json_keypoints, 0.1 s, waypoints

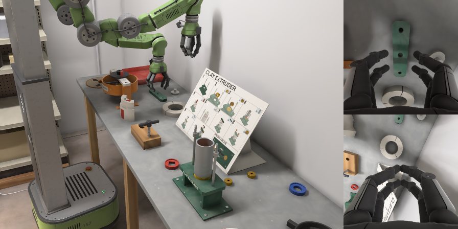R 549 -358 301, 0 0 -100, 97 24 0, 0, tips 19 -7 146, 18 6 146, -18 6 146, -18 -6 146. L 508 -131 56, -1 -1 -100, 100 -6 -1, 51, tips 18 33 147, 18 -34 147, -18 -34 147, -18 34 146. Base. Camera -349 -1572 756, 49 74 -46, 84 -54 2
{"right": {"points": [548.9, -358.2, 421.2, 539.1, -360.6, 301.2, 558.5, -355.9, 301.2], "thumb": [18.7, -6.9, 146.5], "index": [18.4, 6.0, 146.1], "middle": [-18.4, 6.3, 146.2], "ring": [-18.4, -6.4, 146.2]}, "left": {"points": [508.6, -130.0, 175.7, 543.1, -132.8, 55.5, 472.4, -128.4, 55.9], "thumb": [18.0, 33.4, 146.8], "index": [18.4, -33.5, 146.9], "middle": [-18.4, -33.5, 146.9], "ring": [-18.4, 33.5, 146.4]}, "base": [0.0, 0.0, 0.000]}

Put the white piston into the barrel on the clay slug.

{"right": {"points": [548.6, -358.6, 421.0, 539.3, -360.6, 300.9, 558.8, -356.0, 301.0], "thumb": [18.7, -4.1, 145.4], "index": [18.4, 1.7, 144.1], "middle": [-18.4, 2.1, 144.4], "ring": [-18.4, -2.3, 144.4]}, "left": {"points": [508.6, -129.8, 150.7, 542.5, -132.7, 30.5, 473.0, -128.5, 30.9], "thumb": [18.1, 31.0, 146.9], "index": [18.4, -30.7, 147.0], "middle": [-18.4, -31.2, 146.9], "ring": [-18.4, 31.1, 146.4]}, "base": [-0.1, -0.1, 0.000]}
